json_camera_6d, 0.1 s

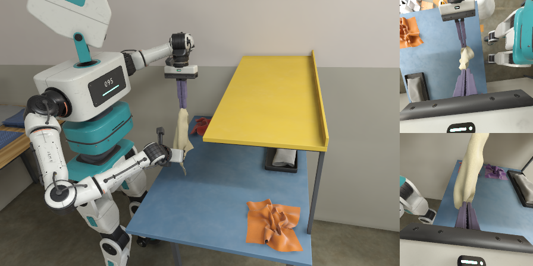R -87 95 1207, 26 10 96, 96 7 -27, 3. L -71 -118 1211, 4 92 38, -96 -7 27, 2. Base. Camera 841, -9 -85 -52
{"right": {"position": [-0.087, 0.095, 1.207], "rotation": [0.096, -0.993, 0.072, 0.960, 0.073, -0.272], "gripper": 0.003}, "left": {"position": [-0.071, -0.118, 1.211], "rotation": [-0.281, 0.378, -0.882, -0.959, -0.075, 0.273], "gripper": 0.002}, "base": [0.000, 0.000, 0.000]}

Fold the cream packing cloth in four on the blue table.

{"right": {"position": [-0.082, 0.082, 1.220], "rotation": [0.066, -0.997, -0.042, 0.958, 0.075, -0.275], "gripper": 0.000}, "left": {"position": [-0.073, -0.130, 1.197], "rotation": [-0.282, 0.359, -0.890, -0.959, -0.076, 0.273], "gripper": 0.005}, "base": [0.000, 0.000, 0.000]}
